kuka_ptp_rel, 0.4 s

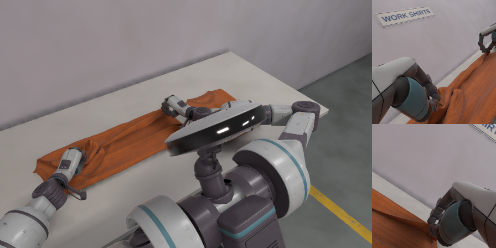R joints 96 70 -75 125 -4 -50 86, 787 -275 842, 64 5 -77, 77 5 64, 0, tips 22 53 150, 31 70 154, 6 67 152. L joints 80 79 -59 129 15 -13 61, 682 209 863, 52 -40 -76, -60 46 -65, 0, tips 22 -55 149, 30 -67 153, 6 -67 153. Torso joints 279. Base. Camera -195 379 1792, 59 -47 -66, -59 -80 4

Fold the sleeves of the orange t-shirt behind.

R: PTP_REL {A1 -1.75, A2 0.11, A3 0.40, A4 -0.10, A5 -3.85, A6 0.69, A7 2.32}
L: PTP_REL {A1 -4.51, A2 -0.66, A3 2.70, A4 -1.64, A5 -4.33, A6 4.43, A7 1.88}
